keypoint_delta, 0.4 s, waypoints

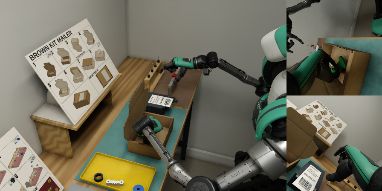R 127 666 1147, -58 81 9, -80 -58 11, 47, tips 15 4 125, 15 89 125, 6 44 74, -10 40 66, -22 39 60. L 29 832 900, -32 87 37, -75 0 -66, 10, tips 16 -27 124, 16 -60 125, 7 -45 62, -10 -43 55, -22 -42 51. Base. Camera 871, 0 56 83, 100 -1 0

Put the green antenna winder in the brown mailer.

R500500500496498501503503501m500500500r500500500l500500500 L500522504503500503497500497t500500500i500500499m500500501r500500500l501501501 B500500499
